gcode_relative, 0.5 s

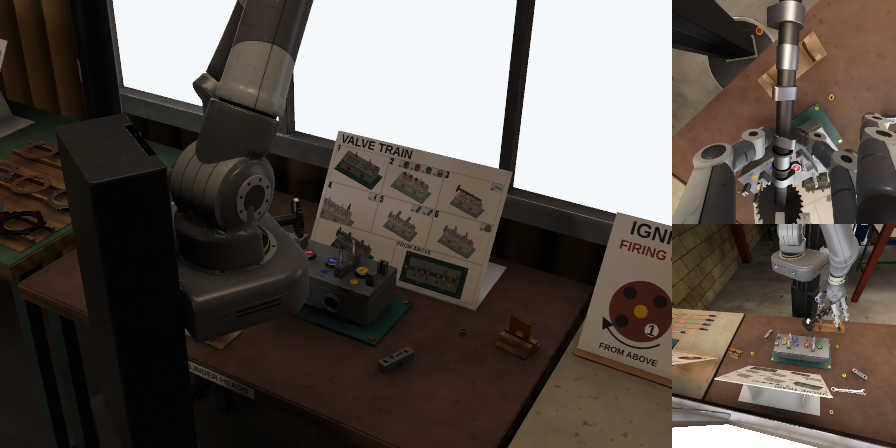R 189 325 227, -1 -5 -100, 18 98 -5, 21, tips 0 -24 175, 30 107 171, 0 20 178, -30 97 176. Base. Camera -316 -1042 1078, 41 76 -51, 88 -47 0

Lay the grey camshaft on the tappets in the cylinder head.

G91 G1 X27.1 Y0.8 Z6.4 A-1.3 B0.2 C20.3 S6.3
